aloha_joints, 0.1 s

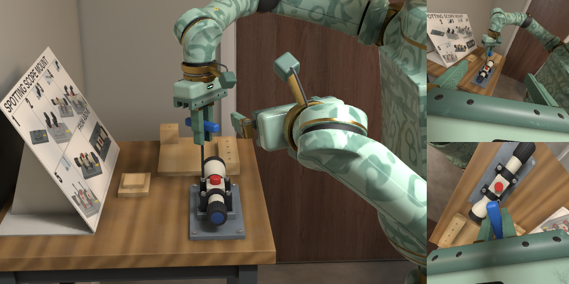R joints 113 21 -104 89 -103 98 -105, 501 -71 153, -3 2 -100, 63 77 0, 15. L joints 20 63 18 113 -68 90 -67, 396 285 327, 19 -96 -18, -97 -21 10, 110. Torso joints 319. Base. Camera 510 1241 666, -2 -93 -37, -100 3 -1
[0.353, 1.102, 0.317, 1.976, -1.193, 1.568, -1.168, 1.00, 1.977, 0.359, -1.813, 1.551, -1.799, 1.710, -1.839, 0.13, 0.319, 0.000, 0.000, 0.000]

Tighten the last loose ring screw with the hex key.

[0.353, 1.102, 0.317, 1.977, -1.193, 1.568, -1.167, 1.00, 1.960, 0.368, -1.792, 1.564, -1.825, 1.713, -1.497, 0.00, 0.319, 0.000, 0.000, 0.000]
